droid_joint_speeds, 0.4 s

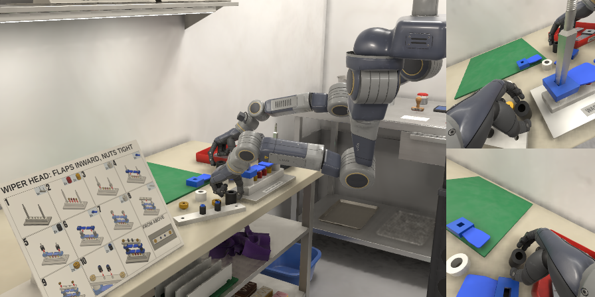R joints 10 63 -52 19 75 -41 -13, 727 -125 915, -6 33 -94, 99 17 0, 46, tips 15 17 124, 23 78 126, 7 77 125, -10 40 66, -21 39 60. L joints -56 30 78 90 2 -69 -21, 531 117 915, 0 -34 -94, -100 1 0, 46, tips 15 -17 124, 24 -78 125, 7 -77 125, -10 -40 67, -22 -39 60. Torso joints 697. Base. Camera -304 1421 1509, 53 -80 -28, -83 -55 0

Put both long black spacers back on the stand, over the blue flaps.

[0.00, 0.00, 0.00, 0.00, 0.00, 0.00, 0.00, 0.62, 0.000, 0.013, 0.000, 0.000, -0.012, 0.000, 0.000, -0.010, 0.000, 0.000, 0.000, 0.000, 0.000, 0.000, 0.000, 0.00, 0.00, 0.00, 0.00, 0.00, 0.00, 0.00, 0.63, 0.000, -0.013, 0.000, 0.000, 0.013, 0.000, -0.003, 0.013, 0.000, 0.000, 0.000, 0.000, 0.000, 0.000, 0.000, 0.000, 0.000, 0.000, 0.000]
